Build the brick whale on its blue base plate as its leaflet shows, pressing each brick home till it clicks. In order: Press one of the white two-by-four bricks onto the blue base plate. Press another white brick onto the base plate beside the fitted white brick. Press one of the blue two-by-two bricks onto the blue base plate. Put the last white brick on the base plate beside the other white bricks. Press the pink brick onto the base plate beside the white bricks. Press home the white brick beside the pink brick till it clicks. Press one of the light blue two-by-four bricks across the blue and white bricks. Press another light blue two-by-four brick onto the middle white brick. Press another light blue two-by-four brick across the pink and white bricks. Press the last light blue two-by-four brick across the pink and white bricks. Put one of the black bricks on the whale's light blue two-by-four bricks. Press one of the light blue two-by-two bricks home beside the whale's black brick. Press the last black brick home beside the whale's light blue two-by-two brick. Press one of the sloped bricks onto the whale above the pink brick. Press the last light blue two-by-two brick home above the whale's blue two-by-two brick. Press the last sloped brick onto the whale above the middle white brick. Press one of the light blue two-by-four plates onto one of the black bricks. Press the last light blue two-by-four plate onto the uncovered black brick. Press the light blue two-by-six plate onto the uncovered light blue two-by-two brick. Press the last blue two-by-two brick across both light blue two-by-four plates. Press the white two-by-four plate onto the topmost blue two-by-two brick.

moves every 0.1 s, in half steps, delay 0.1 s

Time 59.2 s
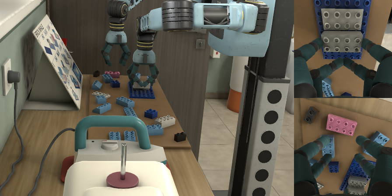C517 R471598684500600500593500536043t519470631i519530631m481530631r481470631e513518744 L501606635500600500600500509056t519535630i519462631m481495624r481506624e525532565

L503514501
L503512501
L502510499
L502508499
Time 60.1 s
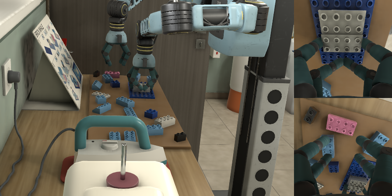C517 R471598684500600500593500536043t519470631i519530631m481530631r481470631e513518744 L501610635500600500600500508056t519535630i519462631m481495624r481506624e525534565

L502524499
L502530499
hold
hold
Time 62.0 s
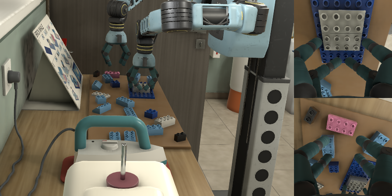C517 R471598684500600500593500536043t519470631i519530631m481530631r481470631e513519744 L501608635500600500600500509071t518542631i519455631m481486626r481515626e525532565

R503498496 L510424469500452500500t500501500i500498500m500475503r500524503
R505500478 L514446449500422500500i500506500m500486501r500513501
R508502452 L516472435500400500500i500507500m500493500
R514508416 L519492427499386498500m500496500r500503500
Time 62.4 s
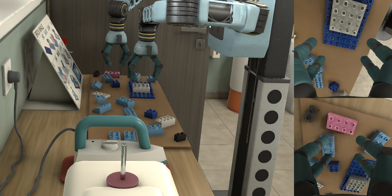C517 R471598683500600500593500536043t519470631i519530631m481530631r481470631e513519743 L503596630499600500593501537081t518547631i519450631m481457631r481543631e528527560

R519512389 L521500422499382498500i500503500r500502500e546494438
R520518373 L521504422499382498500e548496442
R522522373 L521504422500380500500m500499500e552500442
R519528391 L521506424500380500500e554502446
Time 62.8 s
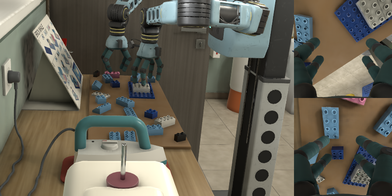C517 R474601665500600501593499536043t519470631i519530631m481530631r481470631e508520731 L505596617500600500550500587077t518546631i519453631m481455631r481545631e535526550

R517530419 L520506424500380500500
R511522453 L520506424499382498500
R505512478 L520506424499382498500
L520506424499382498500
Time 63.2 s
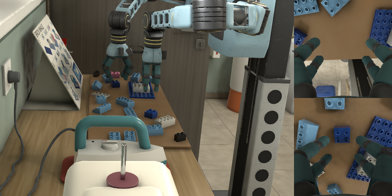C517 R476605652500600501593499536043t519470631i519530631m481530631r481470631e504522718 L508597604499600501483499599076t518546631i519454631m481454631r481546631e545527540

L520508426499380498500
L520508426499380498500e565508465
L520510424499380498500e565508469
L520510424497382499500
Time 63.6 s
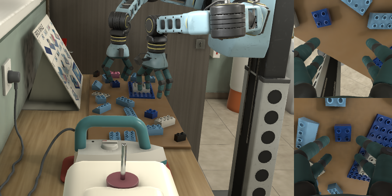C517 R476605651500600500593500536043t519470631i519530631m481530631r481470631e504523717 L511599591500600501424499565076t518546631i519454631m481454631r481546631e556529533

L520510424497382499500
L520512426497382499500
L519512427500380500500
L519514427500380500500
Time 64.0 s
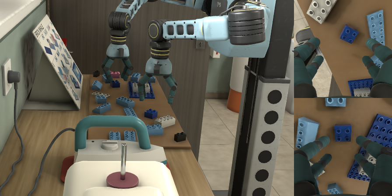C517 R476605651500600500593500536043t519470631i519530631m481530631r481470631e504523717 L514601579500600501400500503076t518546631i519454631m481454631r481546631e568531528

L520516429500384500500
L518518439499398498500
L514520454497418499500
L510514473497448499500
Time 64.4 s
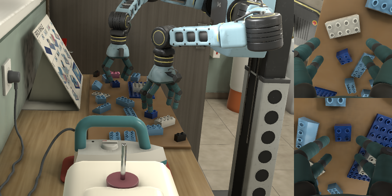C517 R476605651500600500593500536043t519470631i519530631m481530631r481470631e504523717 L517604567499600501418500443076t518546631i519454631m481454631r481546631e579533526

hold
L501500497500490500500
hold
hold
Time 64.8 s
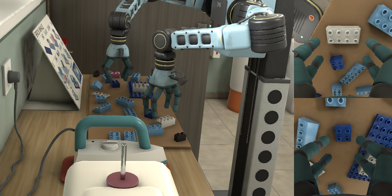C517 R476605652500600500593500536043t519470631i519530631m481530631r481470631e504523717 L517605565500600500429500429076t518546631i519454631m481454631r481546631e582534526

hold
R502508504
R503518505
R503528505
R503530505
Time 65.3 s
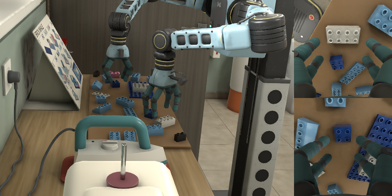C517 R476606652500600500593500536043t519470631i519530631m481530631r481470631e504523717 L517605564500600501429500429076t518546631i519454631m481454631r481546631e582534526

R502528504
R502520504
R501512502
hold
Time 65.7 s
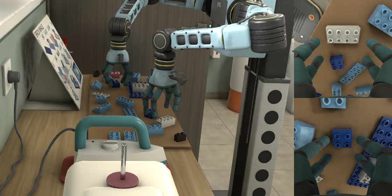C517 R476611652500600500593500536043t519470631i519530631m481530631r481470631e504526717 L517605565500600501429500429076t518546631i519454631m481454631r481546631e582534526

hold
hold
Rt500506500i500494500m500494500r500506500
Rt500512500i500488500m500488500r500512500
Rt500513500i500488500m500488500r500512500
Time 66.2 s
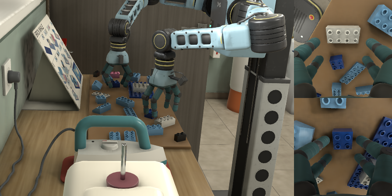C517 R476612652500600500593500536042t519471631i519529631m481529631r481471631e504526717 L517605565500600501429500429076t518546631i519454631m481454631r481546631e582534526

Rt500506500i500494500m500494500r500506500
Rt500507497i500487496m500489496r500511496
Rt500517492i500472487m500477489r500523489
Rt500526486i500460476m500465478r500535478
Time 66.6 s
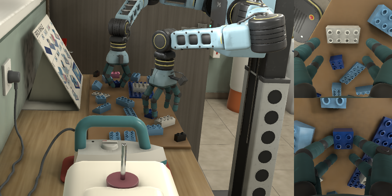C517 R476612652500600500593500536028t519479632i519523632m481518631r481482631e504526717 L517605565500600501429500429076t518546631i519454631m481454631r481546631e582534526

Rm500473482r500527482
Rt500528487i500459476m500478486r500522486
Rt500527488
hold
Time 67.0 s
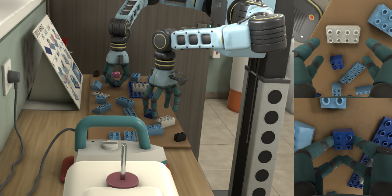C517 R476612652500600500593500536024t519480630i519521631m481505625r481495625e504526717 L517605565500600501429500429076t518546631i519454631m481454631r481546631e582534526

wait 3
R504496503
R504476500500502500500
R510454493500506500500
R533438471500512500500
R558432449500518500500
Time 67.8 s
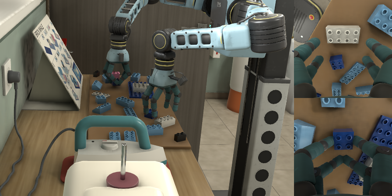C517 R476609652500600500594500535024t519480630i519521631m481505626r481495626e504525717 L517605565500600501429500429076t518546631i519454631m481454631r481546631e582534526

R580440425500524500500 L503500501
R592454414500526500500
R596478408500526500500e508478423
R595498411500524500500
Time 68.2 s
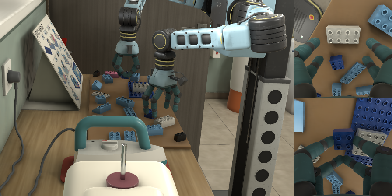C517 R487599641499600500597501524024t519480630i519521631m481505626r481495626e505519711 L517605564500600500429500429076t518546631i519454631m481454631r481546631e582534526

R577520428500522500500
R554534450499518498500
R530530475
R514518491
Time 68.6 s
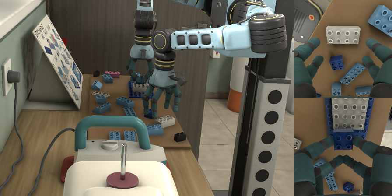C517 R500601628499600501599500511024t519480630i519521631m481505626r481495626e506518699 L517605564500600501429500429076t518546631i519454631m481454631r481546631e581534526

hold
R504500503498500501500
hold
hold
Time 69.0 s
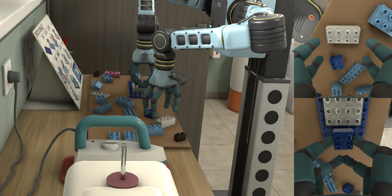C517 R501603626500600500600500509024t519480630i519521631m481505626r481495626e506519697 L517605565500600500429500429076t518546631i519454631m481454631r481546631e581534526

R501500502t500526489i500459475
hold
hold
R501506502500500496500
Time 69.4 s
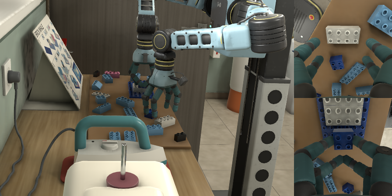C517 R501603626500600500600500509025t519480630i519521631m481505626r481495626e506519697 L517605564500600501429500429076t518546631i519454631m481454631r481546631e582534526

R499514503500502491500
R500522504500502491500
R500524504
R502520504
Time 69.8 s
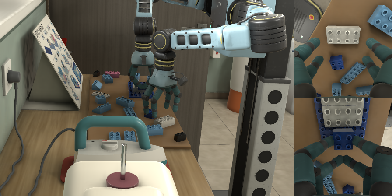C517 R501606626504600500600496508025t519480630i519521631m481505626r481495626e506521697 L517605564500600501429500429076t518546631i519454631m481454631r481546631e582534526

R502516504
R502512504
R502512504
R502510504
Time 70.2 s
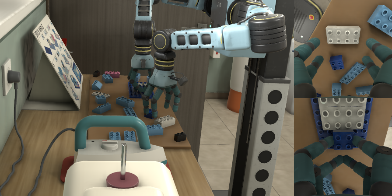C517 R501608627504600500600496508025t519480630i519521631m481505626r481495626e505523697 L517605564500600501429500429076t518546631i519454631m481454631r481546631e582534526

R501508502
hold
R501502502
hold
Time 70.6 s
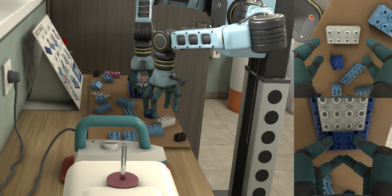C517 R501610627504600500600496508024t519480630i519521631m481505626r481495626e505524697 L517605564500600501429500429076t518546631i519454631m481454631r481546631e582534526

hold
R501510502 L503508501
R501518502 L504518498
R501522502 L504528498
R501524502 L502530499
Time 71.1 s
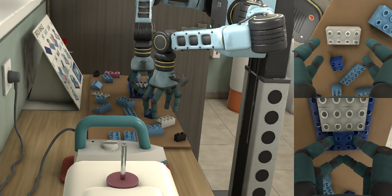C517 R501610627504600500600496508024t519480630i519521631m481505626r481495626e505525696 L517606564500600501429500429076t518546631i519454631m481454631r481546631e581534526

R501522502t500527487i500459476 L501528502
R502520504 L500522500
R502512504 L498514501
R504504503
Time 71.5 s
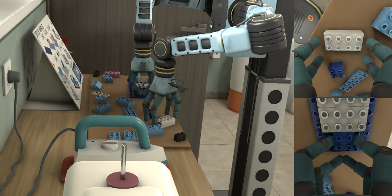C517 R501611627504600501600496508024t518481629i519522631m481505626r481495626e506525696 L518611564500600500429500429076t518546631i519454631m481454631r481546631e580535526

R504502503
hold
hold
hold
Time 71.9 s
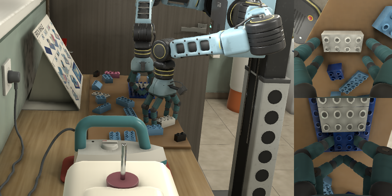C517 R501611627504600501600496508024t518481630i519522631m481505626r481495626e505525696 L517612564500600501429500429076t518546631i519454631m481454631r481546631e580535526

hold
R503502501t500514495i500477491m500488494r500512494 Lt500487501i500512500m500512500r500488500
R503500501t500501500i500501500m500501500r500501500
Rt500498500i500502500m500502500r500498500 Lt500488500i500512500m500512500r500489500
R504494503t500496500i500504500m500504500r500496500 Lt500496500i500499500m500512500r500488500
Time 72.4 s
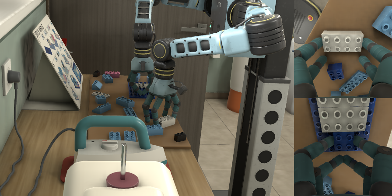C517 R501611627504600501600496508027t519480630i519523631m481507626r481494626e505525696 L518612564500600501429500429060t518537632i519461631m481463631r481537631e580535526

R504470503500500504500t500489500i500509500m500515502r500484502 Lt500501500m500512500r500488500
R503440505500494509500t500474500i500523499m500530504r500469504 Lt500495499i500509499m500507499r500493499
R495412518498464510500t500476501i500520500m500533505r500467505 Lt500483497i500528495m500520494r500480494
R487400537498430505500t500485501m500526503r500474503 L504492503t500473492i500543487m500531486r500469486
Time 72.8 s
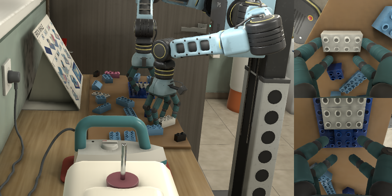C517 R501605627501600500600499510057t518463631i519536631m481524629r481475629e506522697 L517612564500600501429500429060t518536631i519460631m481474631r481526631e580535526

R476404562501404502500m500515501r500485501 L502468504t500471491i500545484m500532484r500468484
R466414582502392499500m500508500r500492500 L499440512498504501500t500467490i500549482m500524487r500475487
R459426597502386499500e499488563 L491430551500512500500i500549481m500514493r500486493e470480503
R456434605502384499500e509484600 L483434594500522500500
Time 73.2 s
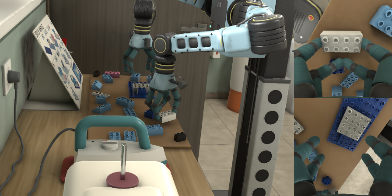C517 R497590637499600500581501558076t518454631i519546631m481544631r481456631e506515708 L517607565499600500429500430056t518534630i519461631m481495623r481505623e581535526

R455444610502382499500 L474448632499528498500
R454448613499384498500 L471462649499532498500
R454454613501384497500 L470474658500532500500
R454458613502384499500 L471482659500532500500e356472570
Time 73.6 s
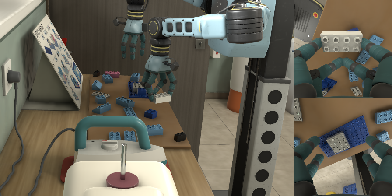C517 R489580654499600499528501596076t518454631i519546631m481546631r481454631e508513726 L513598585500600499419500442056t518534630i519461631m481495624r481506624e566530529

R454460613502384499500 L472486661503532501500
R453464615502384499500e533508579 L470490662503532501500
R451466616502384499500 L470494662503532501500
R449470617503384501500 L470498662503532501500
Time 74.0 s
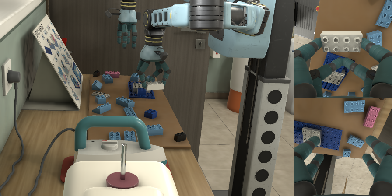C517 R481574672500600499463500593076t518454631i519546631m481546631r481454631e513515741 L508596611500600499409500458056t518534630i519461631m481495624r481506624e543526542

R450474619501384502500 L470502662503532501500
R452478618502384499500 L470506662503532501500
R452484618502384499500 L469512660503532501500
R452492613502388499500 L471520655503532501500
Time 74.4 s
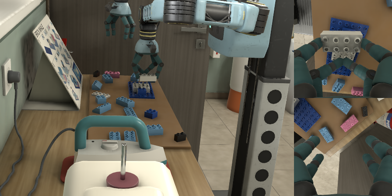C517 R473569692500600499414500550076t518454631i519546631m481546631r481454631e519517752 L503596638501600499403500475056t518534630i519461631m481495624r481506624e526526563

R459508597503400501500 L477530630504528503500
R471518574503420501500e517510521 L483536601504522503500
R485518543503448501500e507508510 L491530560504514503500
Re501502502
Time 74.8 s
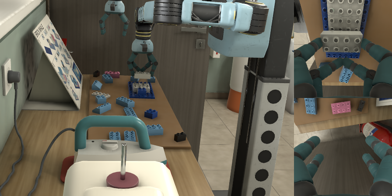C517 R466571708500600500400500498076t518454631i519546631m481546631r481454631e523521758 L499601659501600499401501490056t518534630i519461631m481495624r481506624e519531585

hold
hold
hold
hold
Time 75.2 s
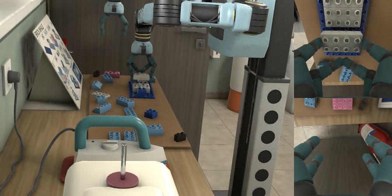C517 R466572709500600500400500491076t518454631i519546631m481546631r481454631e524521759 L499603661500600500400500492056t518534630i519461631m481495624r481506624e519532588

hold
hold
R503498496 L503500496
hold
L503500496
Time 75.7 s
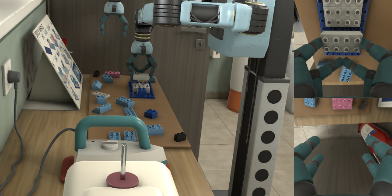C517 R466572709500600500400500491076t518454631i519546631m481546631r481454631e524521759 L498603661500600500400500492056t518534630i519461631m481495624r481506624e519532588

hold
hold
L501506497
L498514496
L498522496
